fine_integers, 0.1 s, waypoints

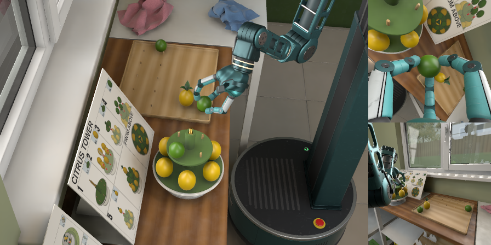R 421 244 204, 60 -2 -80, 34 -90 27, 39, tips 0 -28 152, 24 14 151, -24 14 152. Base. Camera 504 1354 1320, -1 -68 -74, -100 -2 4
42133,24359,20403,27719,6235,9127,3873,0,-2817,15162,2364,1365,15144,-2384,1376,15191,0,0,0

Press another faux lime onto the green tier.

41398,31609,21772,27385,8362,9562,2432,0,-1707,14745,1161,563,14633,-984,376,14585,24,-1,0
